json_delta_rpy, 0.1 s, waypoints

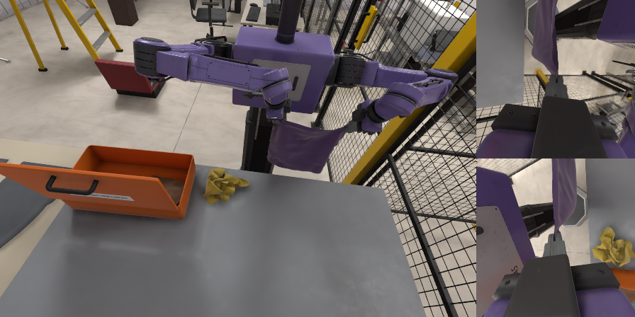R 246 13 1141, -39 17 -90, 92 0 -40, 2. L 247 268 1141, -39 -17 -90, -92 0 40, 2. Base. Camera 858 -63 1657, -62 -5 -78, -14 99 4

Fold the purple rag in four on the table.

{"right": {"position": {"x": -2.7, "y": 0.2, "z": -38.2}, "rotation": {"roll": 0.1, "pitch": -1.5, "yaw": 0.0}, "grip": 0.00}, "left": {"position": {"x": -2.5, "y": 0.3, "z": -37.6}, "rotation": {"roll": 0.0, "pitch": -1.7, "yaw": 0.0}, "grip": 0.00}, "base": {"forward": -0.7, "left": 0.0, "turn_left": 0.0}}
